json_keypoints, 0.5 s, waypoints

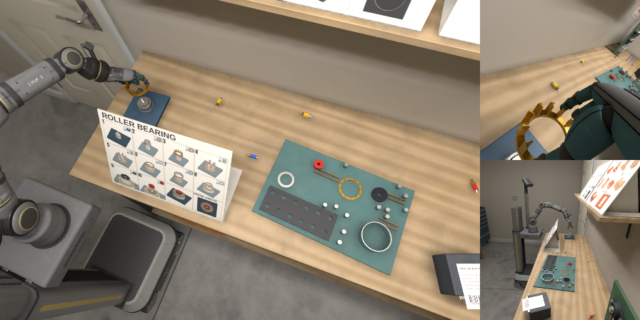R 589 -96 1050, 25 8 -97, 31 -95 0, 48, tips 12 -1 105, 13 82 105, 5 38 52. Base. Camera 175 -697 1871, 32 18 -93, 38 -92 -5
{"arm": {"points": [559.2, -105.6, 1166.0, 578.0, -63.2, 1050.2, 599.4, -128.2, 1050.1], "thumb": [12.3, -1.2, 104.5], "index": [12.6, 82.0, 105.3], "middle": [5.0, 37.6, 52.5]}, "base": [0.0, 0.0, 0.000]}

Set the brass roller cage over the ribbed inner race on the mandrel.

{"arm": {"points": [553.9, -90.8, 1103.2, 575.1, -55.5, 987.4, 591.8, -106.2, 987.3], "thumb": [12.8, 14.3, 105.1], "index": [13.1, 67.1, 107.1], "middle": [5.0, 37.7, 52.4]}}
